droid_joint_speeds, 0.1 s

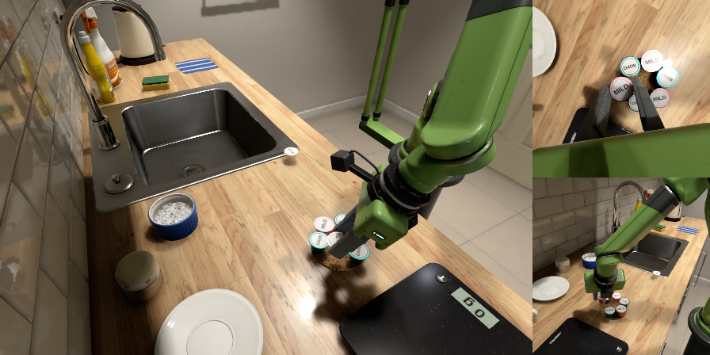R joints -34 23 116 -51 50 -84, 359 122 64, 29 -31 -91, -73 -68 0, 36. Camera 591 347 457, -33 -69 -64, -89 45 -2

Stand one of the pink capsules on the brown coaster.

[0.00, 0.06, 0.03, -0.03, -0.08, 0.09, 0.70]
